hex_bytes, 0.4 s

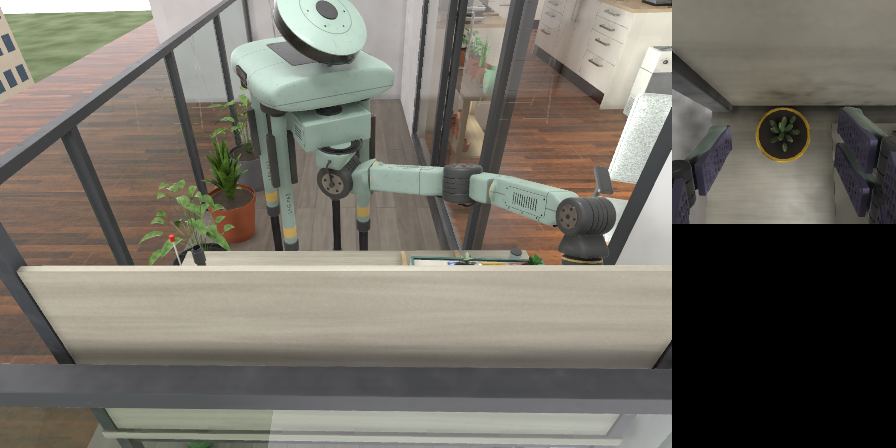R 417 652 478, -2 87 -49, -100 0 3, 72. Base. Camera 807, -2 59 80, 100 3 0

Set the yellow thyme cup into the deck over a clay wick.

7398059C680080080065C800800800
